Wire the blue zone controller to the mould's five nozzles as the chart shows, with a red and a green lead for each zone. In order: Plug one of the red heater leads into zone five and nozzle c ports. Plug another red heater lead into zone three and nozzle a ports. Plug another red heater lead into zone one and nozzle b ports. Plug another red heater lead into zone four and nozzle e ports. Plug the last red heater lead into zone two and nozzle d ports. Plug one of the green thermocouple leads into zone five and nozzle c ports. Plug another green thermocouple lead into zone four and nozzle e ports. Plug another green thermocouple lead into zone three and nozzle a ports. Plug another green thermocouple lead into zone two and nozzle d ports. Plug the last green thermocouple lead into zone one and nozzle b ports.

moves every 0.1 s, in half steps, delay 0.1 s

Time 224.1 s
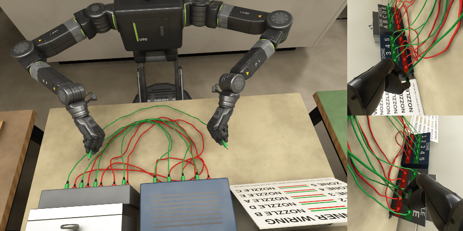C562 R420691313475571434593500464000t510537624i516557626m506545563r490543556l478542551e350660403 L540692323536571439586500550000t515464624i517442626m507455563r490457556l478458551e594644423

R560500437480460504500t509527489i505474488e542500457 L457496424481542493500e458478446
R543504446481468503500e536504468 L472500435482534494500e467500457
R530510455486474501500 L482504447485528497500e479538465
R524508460487476500500t508526489i505475488 L487504453486524499500e486566470
R518512462490478500500t507519493i503482493 L491508458490522498500t506476490i504524489
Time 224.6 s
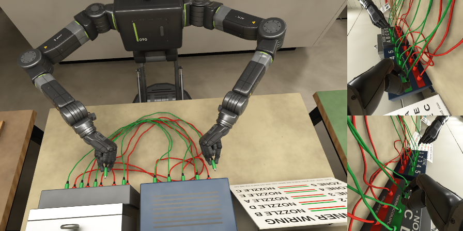C562 R436691296498558419600500497000t511536624i516557626m506545563r490543556l478542551e362661391 L530691303513558420599500517000t515464624i517442626m507455563r490457556l478458551e585647409

R511506470492484499500t506513496i502487496 L494506468493518498500t506474489i505527488
R505502481494490499500t506514496 L496502483494512499500t505473489i505527488
L499500496i505526488
R501498502t503514495 Lt500481493i503519493
Lt499488496i502514495
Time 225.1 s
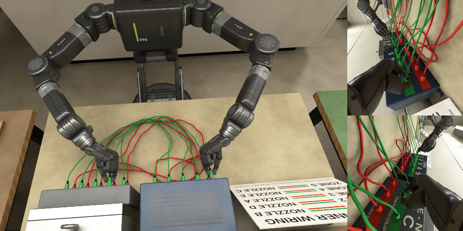C562 R438693290507554416600499508000t514536624i516559627m506545563r490543556l478542551e365665389 L529692296505554416600500506000t519463625i516442626m507455563r490457556l478458551e583656407

Lt499487495
hold
Rt501514496i503485495
hold
hold
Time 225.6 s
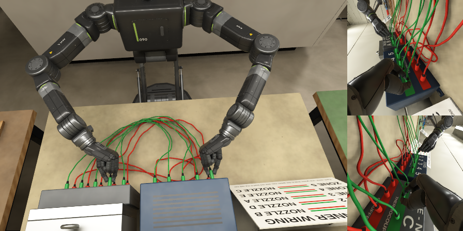C562 R438693290507554416600499508000t514537624i516559627m506545563r490543556l478542551e365665389 L529692296505554416600500506001t518464624i516442626m507455563r490457556l478458551e583656406

hold
hold
R498496504 L500496503
R497496505501500502500 Lt498486496
hold
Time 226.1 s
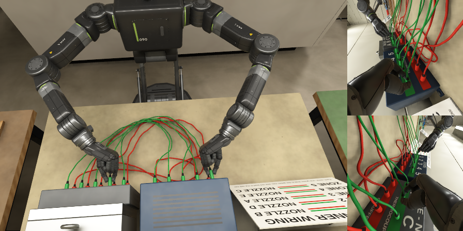C562 R438693290507554416600500508000t512537624i517559627m506545563r490543556l478542551e365665389 L528692296505554416600500506001t518464624i516442626m507455563r490457556l478458551e583656407

hold
L500496503
hold
R501498502t502513495i501486495
R502498499500504500500t502512496i501487496 L498498501500504500500t501487496i502512496
